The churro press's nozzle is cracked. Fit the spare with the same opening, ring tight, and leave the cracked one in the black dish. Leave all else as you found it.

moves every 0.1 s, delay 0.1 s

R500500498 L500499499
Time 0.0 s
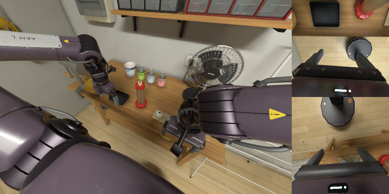C547 R537605283500600500416500553110e576488233 L453605341500600500584500446110e403512290

L502499499500501499500
L508497503502505497500
R500499499 L518493509504511494500
L529488515506519491500
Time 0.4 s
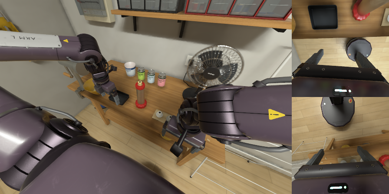C547 R536605283500600500416500554110e576488233 L455604343504600502581498441110e403513290

L540482520510526487500
L549474523513531484500
L554465525517535483500
L557457523522537483500
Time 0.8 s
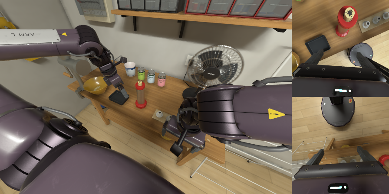C547 R536605283500600500416500554110e575488233 L474595352527596511548496413110e401516292

L557449521526537483500
L553443517528536483500
L546440513529534484500e496515507
L538440509529529486500e497514507
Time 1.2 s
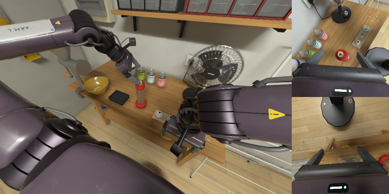C547 R536605283500600500416500553110e575488233 L498572362559578521497529404110e400521295

L530445505527524488500e497512506
L523453501524519490500e498510505
L515463499518513492500e498508503
L508477499511507495500e499505502
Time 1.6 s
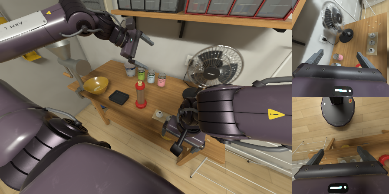C547 R536605283500600500416500554110e575488233 L510550364579557524475564428110e399526297

L504490499505503498500e500503502
L501497498e501501502
Le500500501
hold
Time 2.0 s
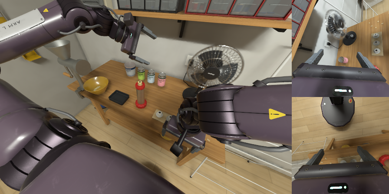C547 R536605283500600500416500553110e575488233 L512545364581553524474570434110e399527297

hold
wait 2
L501499497
L501499496
L500499497
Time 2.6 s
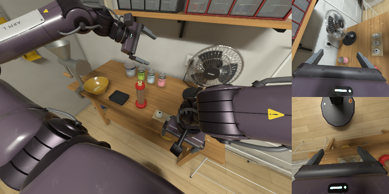C547 R536605283500600500416500553110e575488233 L512546364581553524474570433110e398527297

hold
hold
B500501502
B501506512
B501515530
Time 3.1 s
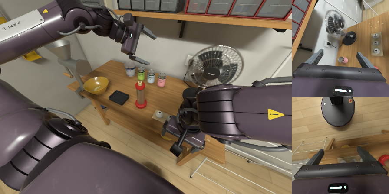C547 R536605283500600500416500553110e575488233 L512545364581553524474570433110e398527297

B501523546
L494500501500500499500 B502527554
B502527553
B501522543
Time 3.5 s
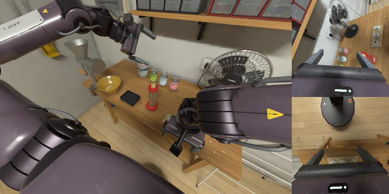C547 R536605283500600500416500553110e575488234 L511545364581553524474570433110e398528298

B501513526
hold
hold
hold
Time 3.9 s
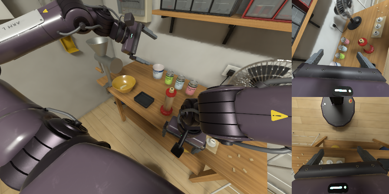C547 R538605282501600499415501553110e578488232 L513545363582552524475570433110e401527296

L498500501
hold
hold
hold
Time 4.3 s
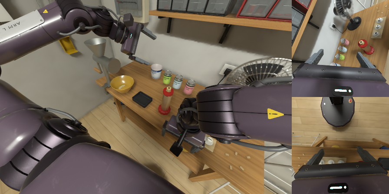C547 R536605283500600500416500554110e575488234 L511546364581553524474570433110e398528298

hold
hold
hold
R499500501502503500470 L502496499504503498472
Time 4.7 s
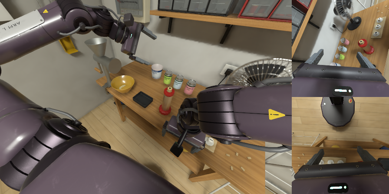C547 R536605283500600500416500553110e575488233 L512545364582553524474570433110e398528297

R499501504504508500500 L505493498508506494500
R500502508507514500500 L511490497515509490500
R500502512510520500500 L516486496522513487500e496535510
R500503514512524501500 L517486495524513486500e496525504
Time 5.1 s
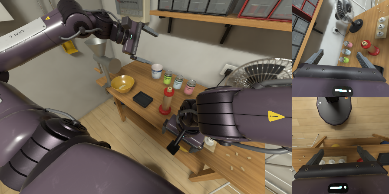C547 R536606285500600506423497563110e576489234 L515543364588542523475580446110e397535299

R500503515513526502500 L516488495524511485500e496513499
R500503516514528504500 L515492494526509487500e500510502
R499503517516529506500 L514495494529508492500
R500503516515527506500 L513501494528508501500
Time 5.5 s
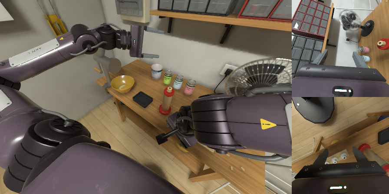C547 R536607293503597524454480586080e576490236 L522538362597515517488598484082e396543300

R500502513512522506500 L510506496525506510500
R500501512511518506500 L507508497523504515500e521544529
R500501511511517507500 L506510496523505518500e529536532
R499502512512519509500 L508513493526508521500e534519534
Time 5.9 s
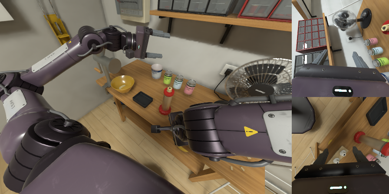C547 R536608300506591541489459591080e575492240 L526540361597519514478594524082e401556309

R500502513514522511500 L509518492529511523500e533506530
R500502515516524513500 L508522493531515525500
R499501517517524515500e489510518 L507525493532519527500
R499502518518524518500e488512519 L507526492532523528500e533478522
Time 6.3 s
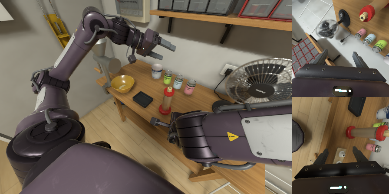C547 R536609306509581557526443578080e573495246 L530548359588546512458563566082e416560322

R500502518519524520500 L507527492530526528500
R499501517518522520500 L506525492527528527500e524461511
R499501516518520520500e498525524 L506524492523530526500e520451506
R499501516518518522500e508535526 L504524492521533526500e524449502
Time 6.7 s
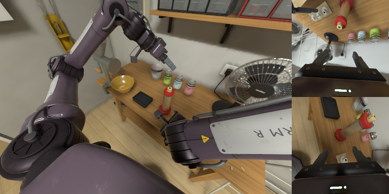C547 R535610315511566574566439544080e568502254 L533561356567574509476510597082e429548330

R499501516519517524500e515542527 L505525492519535526500e531450499
R500501517519517525500e509542524 L506525493516538525500e538451496
R500501517520515526500 L505525493512539525500e545454492
R499500515519512525500e505541517 L503524493508539524500e551455486
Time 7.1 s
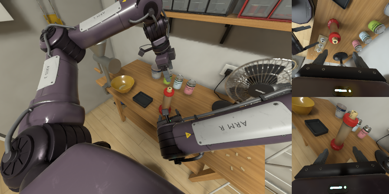C547 R535611323513547587592461508080e572519265 L536572353537593505532482593082e442526330

R497499512516509523500e518548512 L503522493505539523500e556458481
R499500508512507517500e522543506 L503517494503532518500e550468479
R501500504508504510500e515528501 L502511495501522512500e536480483
R500499501505502505500e508513499 L500506497500512506500e522489489
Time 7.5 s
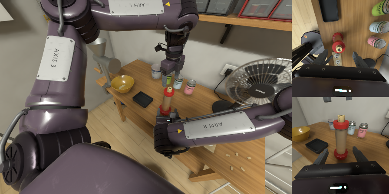C547 R534612330514530594599494487080e578538271 L537581351506600501581495559082e463508321

R497498499503501503500 L498502498500505502500e512494494
R497499498e503499497 L498500498500501501500
Re504497498 Le506498497
L501501498
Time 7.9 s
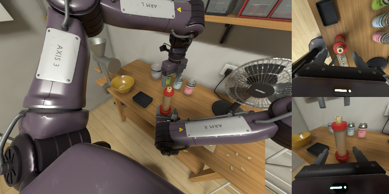C547 R534612331515526596599500485080e582544270 L537583350500600500587500549082e469504318

hold
hold
hold
L500499499
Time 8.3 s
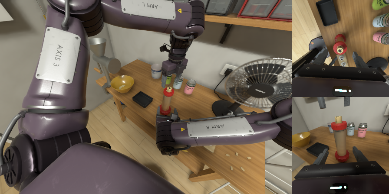C547 R534612331515526596599500485080e583545270 L537583350500600500587500549082e468504317

hold
R500498497
R499498495
hold
